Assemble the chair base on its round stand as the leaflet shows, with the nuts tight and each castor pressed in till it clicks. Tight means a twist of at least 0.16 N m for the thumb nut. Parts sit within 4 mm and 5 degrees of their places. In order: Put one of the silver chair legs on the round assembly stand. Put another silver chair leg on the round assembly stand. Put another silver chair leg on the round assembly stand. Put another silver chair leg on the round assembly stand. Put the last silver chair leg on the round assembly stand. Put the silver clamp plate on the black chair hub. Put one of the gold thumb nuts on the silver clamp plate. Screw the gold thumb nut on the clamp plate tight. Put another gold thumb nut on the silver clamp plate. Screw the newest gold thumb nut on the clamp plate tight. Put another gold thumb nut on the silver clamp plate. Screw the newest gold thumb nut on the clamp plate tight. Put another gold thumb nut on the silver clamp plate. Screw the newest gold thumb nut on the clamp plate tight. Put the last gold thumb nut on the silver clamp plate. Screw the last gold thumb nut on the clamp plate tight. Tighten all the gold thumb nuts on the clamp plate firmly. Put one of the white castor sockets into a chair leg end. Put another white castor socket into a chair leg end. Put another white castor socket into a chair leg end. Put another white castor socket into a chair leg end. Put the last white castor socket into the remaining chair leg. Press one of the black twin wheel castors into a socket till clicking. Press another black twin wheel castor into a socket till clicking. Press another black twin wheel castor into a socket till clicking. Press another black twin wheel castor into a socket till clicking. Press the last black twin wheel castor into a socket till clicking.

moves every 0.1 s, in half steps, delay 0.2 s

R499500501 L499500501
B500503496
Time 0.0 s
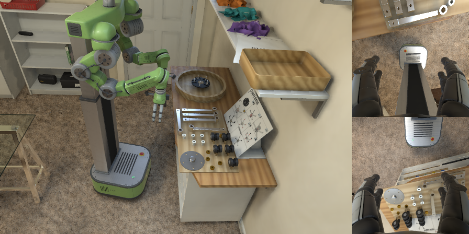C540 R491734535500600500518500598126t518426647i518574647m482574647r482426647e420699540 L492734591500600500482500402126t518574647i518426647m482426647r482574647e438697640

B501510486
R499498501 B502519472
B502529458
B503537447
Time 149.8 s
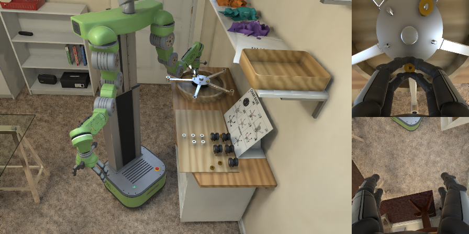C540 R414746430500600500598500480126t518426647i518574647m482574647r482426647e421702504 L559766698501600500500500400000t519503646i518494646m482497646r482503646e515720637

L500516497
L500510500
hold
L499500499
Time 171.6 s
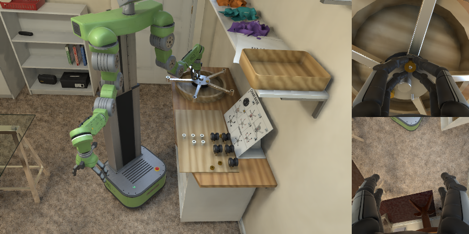C540 R414746430500600500598500480126t518426647i518574647m482574647r482426647e421703503 L560770698500600500453500588008t518512647i518488647m482488647r482512647e515719636

L499498501499390499500
L500498500499388499500
L499500499499388501500
L499500499500390500500
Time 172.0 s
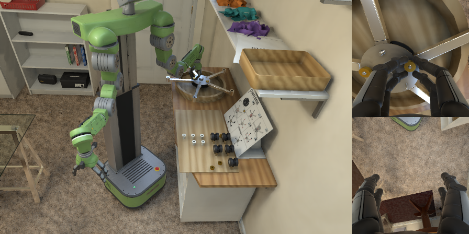C540 R414746430500600500598500480126t518426647i518574647m482574647r482426647e421703503 L560770698501600500403501524008t518512647i518488647m482488647r482512647e515719636

L499498501500390500500
L497498500499388499500
L497498500500388500500
L500500500500390500500
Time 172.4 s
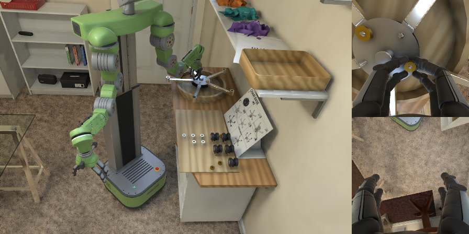C540 R414746430500600500598500480126t518426647i518574647m482574647r482426647e421703503 L560770698501600500417500444008t518512647i518488647m482488647r482512647e515720636

L500500500500398500500
L499498499500436500500
L499498499500476500500
hold
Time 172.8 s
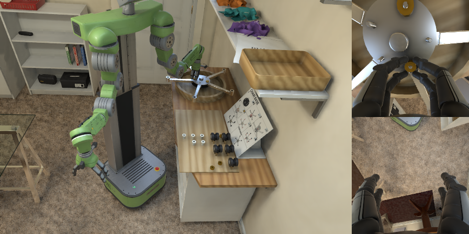C540 R414746430500600500598500480126t518426647i518574647m482574647r482426647e421703503 L560770698500600500472500404008t518512647i518488647m482488647r482512647e515720636

hold
L497504500499494499500t500497500i500503500m500503500r500497500
L497508500499486499500t500495500i500505500m500505500r500495500
L499506501500486500500t500495500i500505500m500505500r500495500
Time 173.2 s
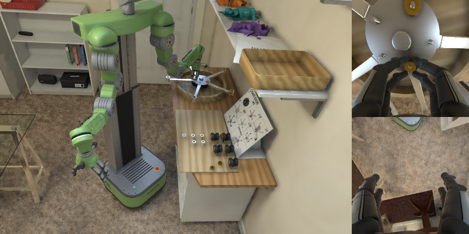C540 R414746430500600500598500480126t518426647i518574647m482574647r482426647e421703503 L560771698500600500476500403007t518512647i518488647m482488647r482512647e515720636

L499500501500488500500t500495500i500506500m500505500r500498500
L499500499500490500500t500497498i500505498m500504498r500496498
Lt500490495i500515493m500514493r500485493
L497502500500510500500t500483491i500524486m500523487r500476487
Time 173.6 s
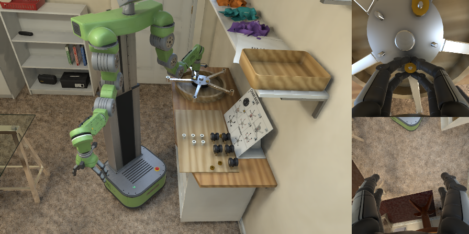C540 R414746430500600500598500480126t518426647i518574647m482574647r482426647e421703503 L560771698501600500486500401000t518507647i518493647m482493647r482508647e515720636

L497500500500530500500t500482491i500525485m500525486r500474486
L497498500501564499500t500488494i500519489m500518490r500482490
L499498499501596499500t499486493i500521488m500520489r500479488
L499498499500608500500t499485492i500523487m500521488r500477487
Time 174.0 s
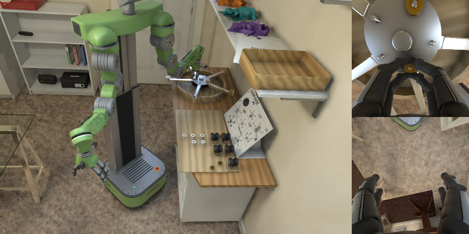C540 R414746430500600500598500480126t518426647i518574647m482574647r482426647e421703503 L560772698501600500462500408000t519503645i518497645m482497645r482504645e515720636

L497498500500610500500
L497498500500612500500i500524486m500522487
L497500500501612501500r500477486
L499500499503612500500i500525485
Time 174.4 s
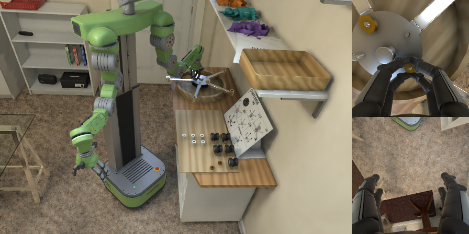C540 R414746430500600500598500480126t518426647i518574647m482574647r482426647e421703503 L560771698501600500406500466000t519502645i518495646m482498645r482504646e515720636

L497500500501612499500
L497500500500612500500r500476485
L497500500500612500500
L497500500500612500500
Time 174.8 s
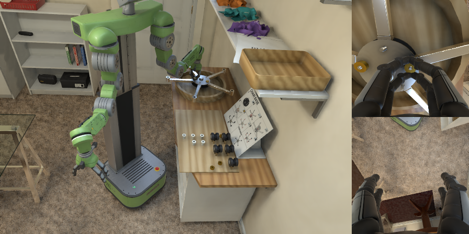C540 R414746430500600500598500480126t518426647i518574647m482574647r482426647e421703503 L560771698501600500412501548000t519502645i518495646m482498645r482505646e515719636

L497500500501610501500
L497498500503610500500
L497500500501612499500
L497500500500612500500
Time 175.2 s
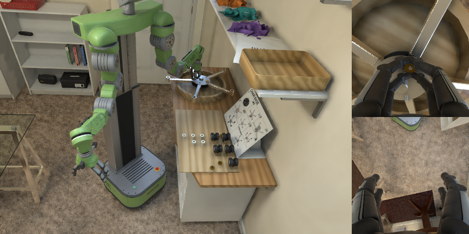C540 R414746430500600500598500480126t518426647i518574647m482574647r482426647e421703503 L560772698500600500487500599000t519502645i518495646m482499644r482505646e515718636

L497498500500612500500
L497498500501612499500
L497500500501612499500
L497500500500612500500
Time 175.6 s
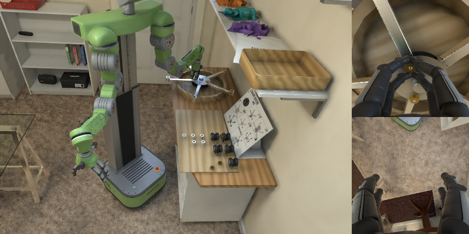C540 R414746430500600500598500480126t518426647i518574647m482574647r482426647e421703503 L560772698500600500557500582000t519502645i518495646m482499644r482506646e515717636

L497500500500612500500
L499500501501610499500
L499500501501612499500t499487493i500524486m500518489r500475486
L499500499500612500500t499486492i500527484m500520488r500472484
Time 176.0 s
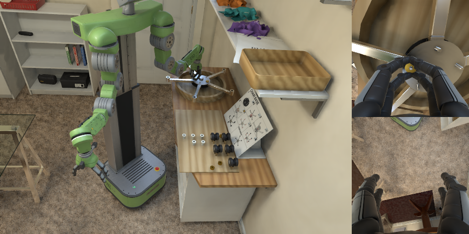C540 R414746430500600500598500480126t518426647i518574647m482574647r482426647e421703503 L560771698501600500599499512000t519502645i518494647m482499644r482508647e515715636

L499500499500612500500
L500502500500612500500t499486492
L501502499500604500500
L500502497500566500500
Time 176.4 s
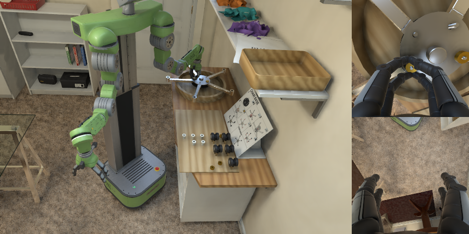C540 R414746430500600500598500480126t518426647i518574647m482574647r482426647e421703503 L560771698500600500575500434000t519502645i518493647m482500644r482507647e515713636

L500500497
hold
L500500497500500500500
Li500527484m500519489
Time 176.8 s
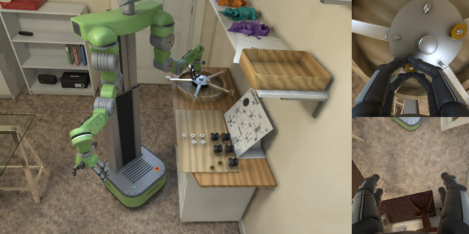C540 R414746430500600500598500480126t518426647i518574647m482574647r482426647e421703503 L560771698500600500553500415000t519501644i518493647m482500644r482508647e515713636

Lt499494496i500519489m500511494r500480489
L500500497t499508500i500503496m500495500r500497496
L500496497t499518503i500489499m500483503r500509499
L500490497t499518503i500489500m500483503r500510499
L499474496t499518505m500485503r500510501
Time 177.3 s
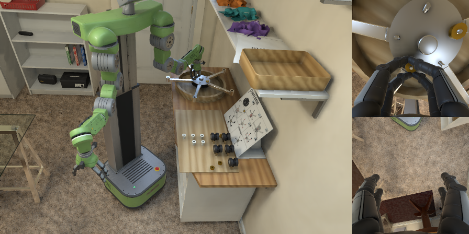C540 R414746430500600500598500480126t518426647i518574647m482574647r482426647e421703503 L560771698500600500553500415000t519504643i518491646m482495644r482510646e515713636

L499460499m500493501
L500452500t500502500r500502500
L499456501t500499500i500499500
L499474501
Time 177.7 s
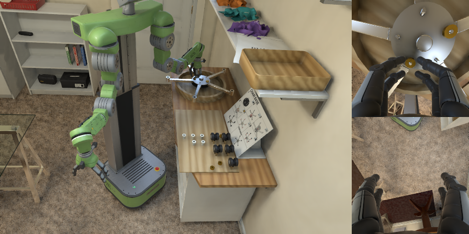C540 R414746429500600500598500480126t518426647i518574647m482574647r482426647e421703503 L560764698500600500553500415023t518521647i518482647m482481647r482519647e515711636

Lt500499500
L500498500
hold
B501499500
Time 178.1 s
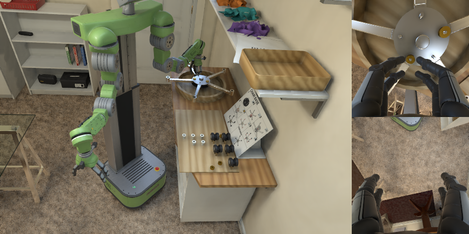C540 R414746430500600500598500480126t518426647i518574647m482574647r482426647e421703503 L560760698500600500553500415022t518519647i518481647m482481647r482519646e515709636

B507493500
B517483499
B527473499
L498492484 B533467499
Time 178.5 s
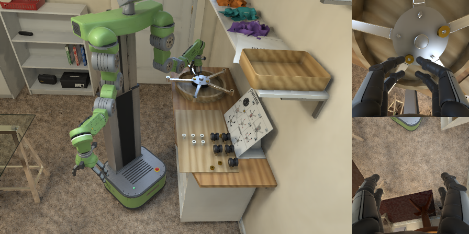C540 R414745427500600499598500480126t518426647i518574647m482574647r482426647e421703499 L560761695500600499553499415022t518519647i518481647m482481647r482519646e516709631

B534466499
B528472499
B517483499
hold
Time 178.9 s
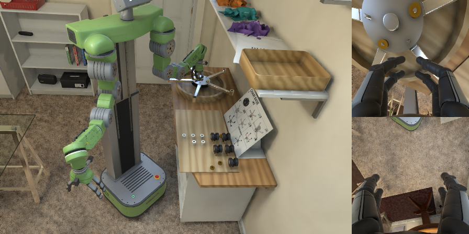C540 R414748403500600501598500479126t518426647i518574647m482574647r482426647e421703479 L561759671500600501553501415022t518519647i518481647m482481647r482519646e516709611

hold
hold
hold
hold
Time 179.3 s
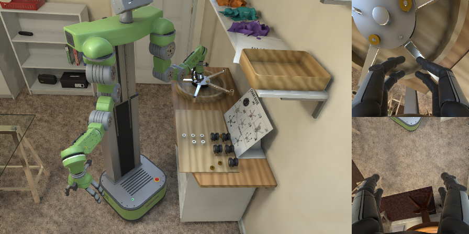C540 R414745405500600500598500479126t518426647i518574647m482574647r482426647e421703478 L561761673500600499553499415022t518519647i518481647m482481647r482519646e516709610

hold
L499494493501500499500
hold
hold
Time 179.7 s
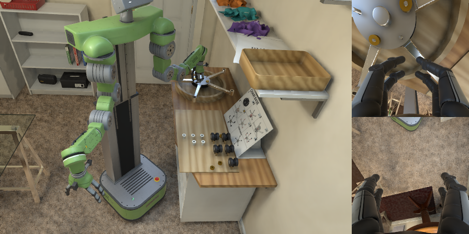C540 R414747403500600501598500479126t518426647i518574647m482574647r482426647e421703477 L561760670500600500552500415022t518519647i518481647m482481647r482519646e516709609

hold
L513500481
L526498453500502500500
L542500423
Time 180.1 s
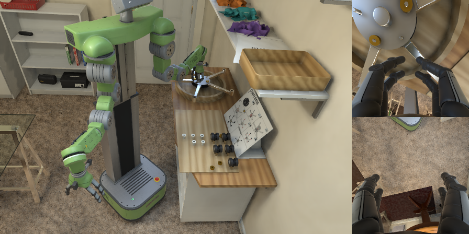C540 R414746404500600500598500479126t518426647i518574647m482574647r482426647e421703478 L562761670501600500553499415022t518519647i518481647m482481647r482519646e516710609

L554500402500504500500
L560502393499504501500
L558502395499504501500
L554502390
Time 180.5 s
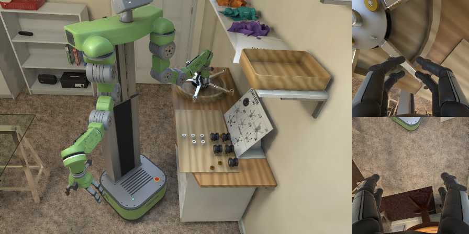C540 R414746403500600500598500479126t518426647i518574647m482574647r482426647e421703478 L573761650500600501550501414022t518519647i518481647m482481647r482519646e518712599

L550502389499504499500
L545500388499504499500
L540500385499504499500
L534502382499504499500
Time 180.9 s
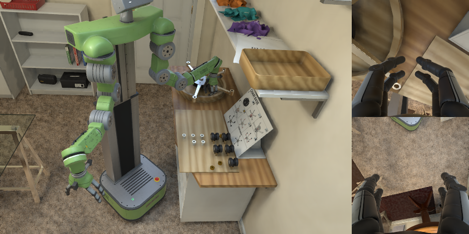C540 R415746404500600500598500479126t518426647i518574647m482574647r482426647e421703478 L585761626500600501548501412022t518519647i518481647m482481647r482519646e519714590

L533502381497504500500
L527502381497504500500
L521500381499504499500
L516502381499504499500
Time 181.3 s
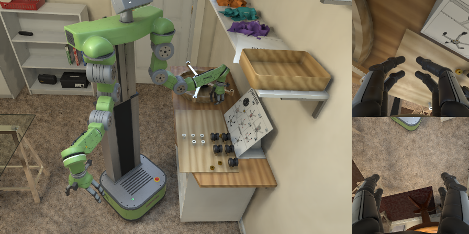C540 R415746403500600500598500479126t518426647i518574647m482574647r482426647e421703478 L592762600500600501545501411022t518519647i518481647m482481647r482519646e520716582

L511502380497504500500
L507500378497504500500
L504500378497504500500
L499502378499504499500
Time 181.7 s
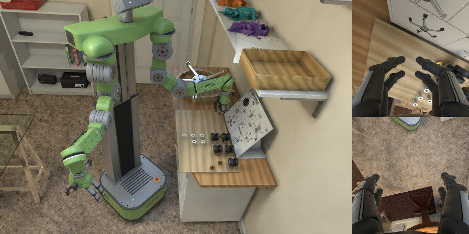C540 R414746403500600500598500479126t518426647i518574647m482574647r482426647e421703478 L596762570500600501542501409022t518519647i518481647m482481647r482519646e520717574

L493502378499504499500
L487500379497504500500
L486500380497504500500
L480502380497504500500
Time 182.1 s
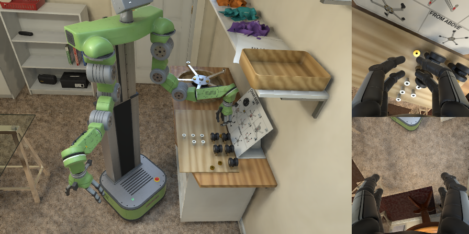C540 R414746403500600500598500479126t518426647i518574647m482574647r482426647e421703478 L594763546500600501540501408022t518519647i518481647m482481647r482519646e522717566

L476500381497504500500
L472500383499504499500
L466500383499504499500
L459500385497504500500
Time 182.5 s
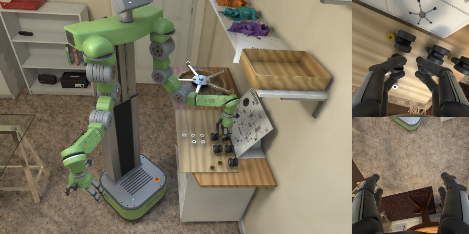C540 R414746403500600500598500479126t518426647i518574647m482574647r482426647e421703478 L590763519500600501537501407022t518519647i518481647m482481647r482519646e524716556

L455500389
L455506394497502500500
L455516403497504500500
L462534421
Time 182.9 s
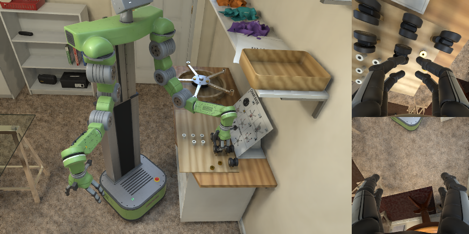C540 R414746403500600500598500479126t518426647i518574647m482574647r482426647e421703478 L580764494500600501535501406022t518519647i518481647m482481647r482519646e524714545

L472552442
L485556469
L496550490
L500530500
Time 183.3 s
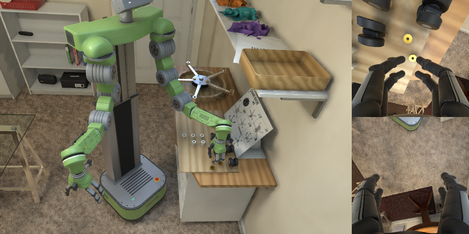C540 R414746403500600500598500479126t518426647i518574647m482574647r482426647e421703478 L574774480500600501534501406022t518519647i518481647m482481647r482519646e523714538

L501510504
L501500504499502499500
hold
L500498503500500500500
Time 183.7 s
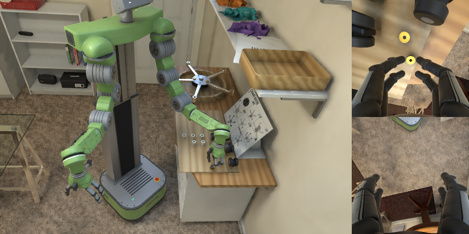C540 R414746403500600500598500479126t518426647i518574647m482574647r482426647e421703478 L574778480500600500533500406022t518519647i518481647m482481647r482519646e523715538

hold
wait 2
L500500503
L500506503500506500500e501484499
L500518500500520500500
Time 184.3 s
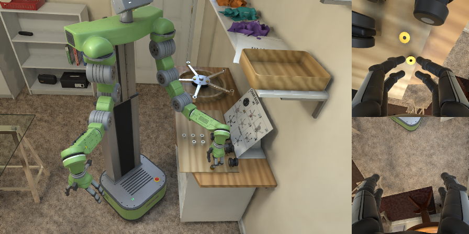C540 R414746403500600500598500479126t518426647i518574647m482574647r482426647e421703478 L574779480500600500533500405022t518519647i518481647m482481647r482519646e523715538

L500530497499522499500
L499540501499514499500
L500536503
L500530503
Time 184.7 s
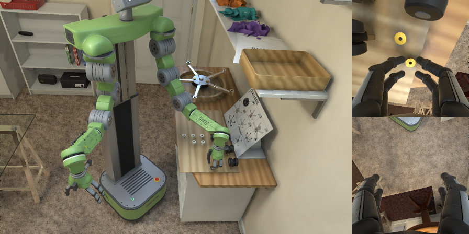C540 R414746403500600500598500479126t518426647i518574647m482574647r482426647e421702478 L574786480500600500521500402022t518519647i518481647m482481647r482519646e523713537

L500520503
hold
hold
Lt500497500i500503500m500503500r500498500
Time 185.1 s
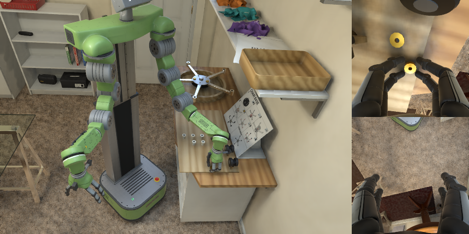C540 R414746403500600500598500479126t518426647i518574647m482574647r482426647e421702478 L574789479500600500521500402022t518519647i518481647m482481647r482519646e524713537

Lt500494500i500505500m500505500r500495500
Li500505500
Lt500494500i500505500m500505500r500495500
Lt500494500i500505500m500505500r500495500
Lt500494500i500505500m500505500r500495500
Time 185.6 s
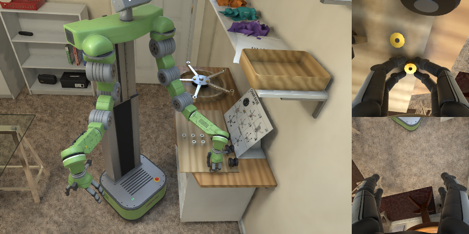C540 R414746403500600500598500479126t518426647i518574647m482574647r482426647e421702478 L574789480500600500521500402012t518514647i518486647m482485647r482515646e524713537

Lt500494500i500505500m500505500r500495500
Lt500495500i500505500m500505500r500495500
Li500505500m500505500r500495500
Lt500498499i500503499m500503499r500497499
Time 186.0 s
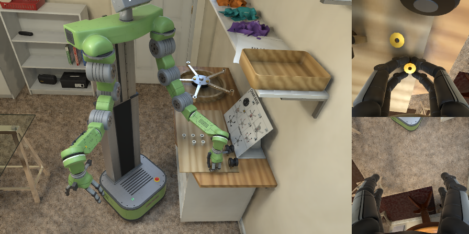C540 R414746403500600500598500479126t518426647i518574647m482574647r482426647e421702478 L574789479501600500521500402000t518507647i518491647m482489647r482510647e524713537

Lt500495497i500507496m500506497r500494497
Lt500493497i500509496m500508497r500493497
hold
Lt500494498m500506498
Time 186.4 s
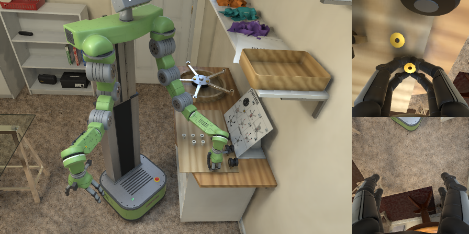C540 R414746403500600500598500479126t518426647i518574647m482574647r482426647e421702478 L574789480501600500521500402000t518505647i518493646m482493646r482506646e524713537

L499496504
L499476504
L501450501
L501418504499498501500
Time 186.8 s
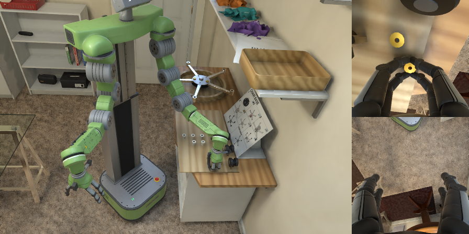C540 R414746403500600500598500479126t518426647i518574647m482574647r482426647e421702478 L574787480501600500521500402000t518505647i518493647m482493646r482506646e523714538

L504396513500492503500
L520402539501470501500
L538424570501446501500
L549456593501428501500
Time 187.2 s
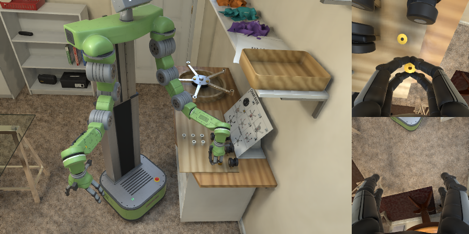C540 R414746403500600500598500479126t518426647i518574647m482574647r482426647e421702478 L575770482500600499526499403000t518505647i518493647m482493646r482506646e523712540

L555480604501418501500
L555494613501414501500
L551498614501412501500
L547500615501410501500
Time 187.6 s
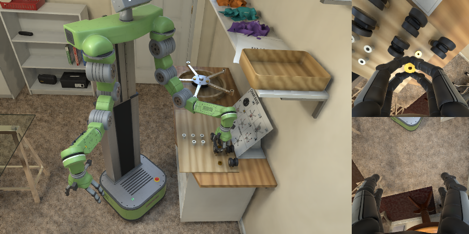C540 R414746403500600500598500479126t518426647i518574647m482574647r482426647e421702478 L586762502500600499573499431000t518505647i518493647m482493646r482506646e525714550

L544498615501410501500
L537498617501410501500
L532498618501410501500
L527498618501408501500
